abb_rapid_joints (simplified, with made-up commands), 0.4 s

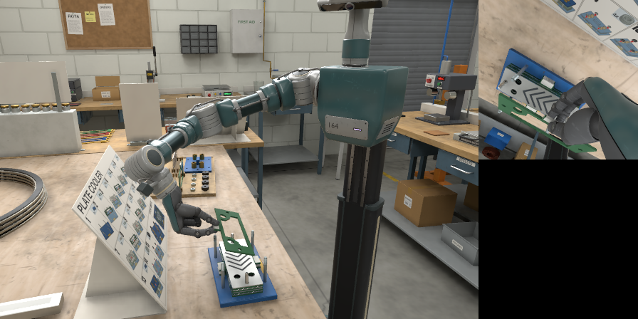R joints 70 34 -77 63 109 -95 68, 532 -92 123, -70 65 -29, 25 -16 -96, 0, tips 15 40 125, 24 54 125, 7 53 125, -10 42 56, -22 42 51. Torso joints 813. Base. Camera 1009 478 545, -67 -67 -32, -71 71 0
MoveAbsJ [70.5,34.0,-77.0,62.5,109.3,-94.8,68.3], v10, fine, tool0;
g_MoveTo 0.0;
Set_thumb [15.1,39.7,124.8];
Set_index [23.6,54.0,125.4];
Set_middle [6.8,53.2,125.2];
Set_ring [-10.4,42.5,56.0];
Set_little [-22.1,41.9,51.3];
Set_torso [812.7];
Set_base [0.0,0.0,0.0];

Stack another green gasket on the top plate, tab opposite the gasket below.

MoveAbsJ [68.5,25.0,-76.4,48.5,110.5,-96.8,62.6], v150, fine, tool0;
Set_thumb [16.1,57.2,118.5];
Set_index [21.8,46.0,122.3];
Set_middle [5.4,43.2,119.9];
Set_ring [-10.6,42.6,55.9];
Set_little [-21.7,42.0,51.3];
